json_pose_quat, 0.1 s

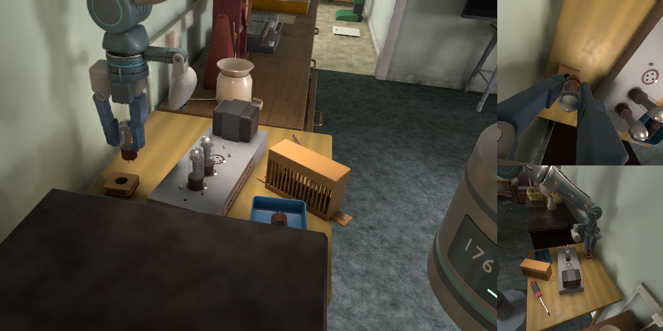R 581 -461 106, -1 0 -100, -88 47 0, 27. Base. Camera 672 227 519, -36 -75 -56, -92 39 7
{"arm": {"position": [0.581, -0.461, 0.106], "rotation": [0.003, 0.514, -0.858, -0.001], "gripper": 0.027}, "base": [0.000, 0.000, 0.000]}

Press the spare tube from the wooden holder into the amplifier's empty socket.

{"arm": {"position": [0.562, -0.459, 0.124], "rotation": [0.003, 0.317, -0.948, -0.002], "gripper": 0.000}}
